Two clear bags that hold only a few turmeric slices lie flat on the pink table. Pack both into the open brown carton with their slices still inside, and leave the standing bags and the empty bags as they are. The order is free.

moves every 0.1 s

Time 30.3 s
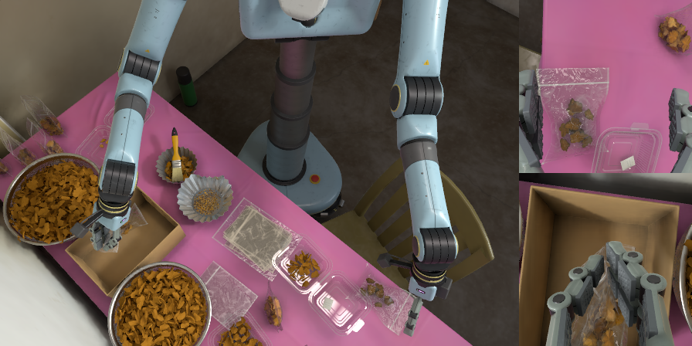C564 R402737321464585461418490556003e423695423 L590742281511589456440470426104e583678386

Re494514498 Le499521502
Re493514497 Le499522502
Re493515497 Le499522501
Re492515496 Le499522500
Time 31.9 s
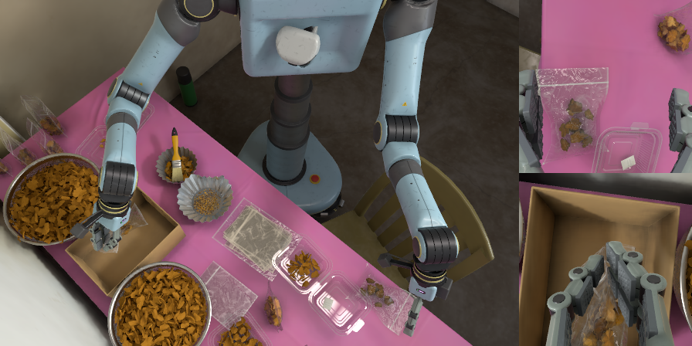C564 R402737321463585461418490556003e410717417 L590742281511589456440470426104e582712384

Re496507496 Le500510497
Re494510494 Le500513495
Re491516491 Le499523493
R500499499e496507495 Le500510496
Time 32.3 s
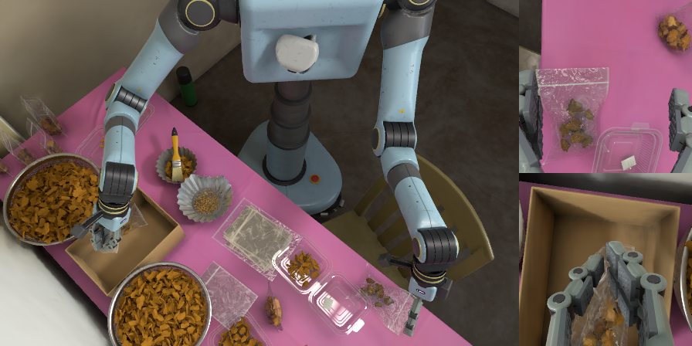C564 R402737321463585461418490556003e408720416 L590742281511589456440470426104e582716382

Re495510493 Le500513494
Re493513492 Le500518493
Re492511493 L500500499e500516493
Re495509494 Le500513494
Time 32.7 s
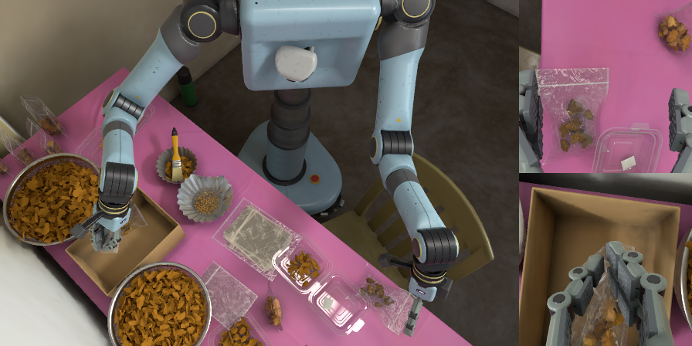C564 R402737321464585461418490556003e405724413 L590742281511589456440470426104e582723380

R500500500e497507495 Le500509495
Re498506496 Le500508496
hold
Re498504497 Le500505498
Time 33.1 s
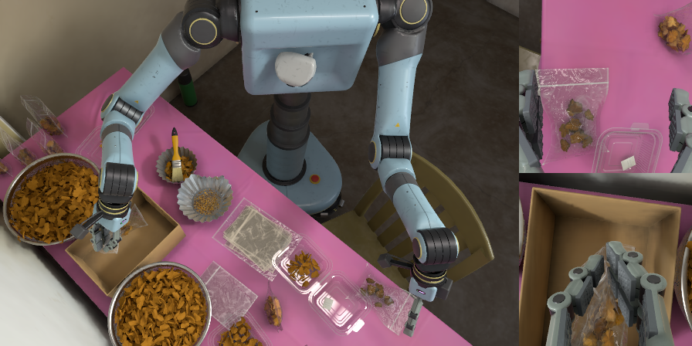C564 R402737321463585461418490556003e403727411 L590742281511589456440470426104e582726378

R500500501
L500502501
hold
hold
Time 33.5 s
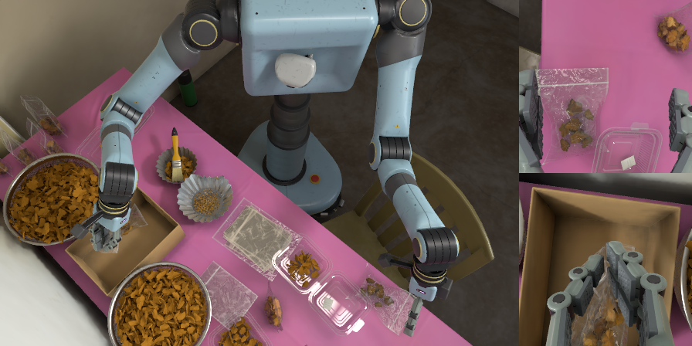C564 R402737321464585461418490556003e403727411 L590742281511589456440470426104e582727378

hold
R500513498501500501500
R499527496
R500539497
